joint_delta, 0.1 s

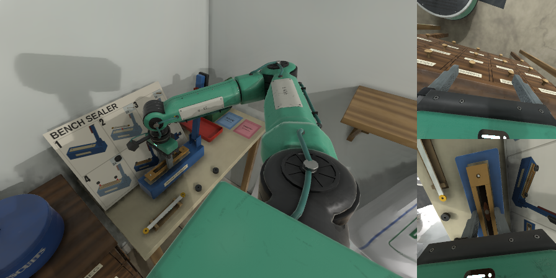R joints 83 70 -96 117 -99 79 -37, 490 -365 84, -1 0 -100, 100 -9 -1, 31. L joints 7 86 -10 130 84 -90 41, 396 420 148, 0 0 -100, 0 100 0, 110. Torso joints 629. Base. Head -56 43. Camera 110 -69 626, 40 -61 -68, -83 -56 1

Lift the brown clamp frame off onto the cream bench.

R504502504502505507499492 B500500500 E500500
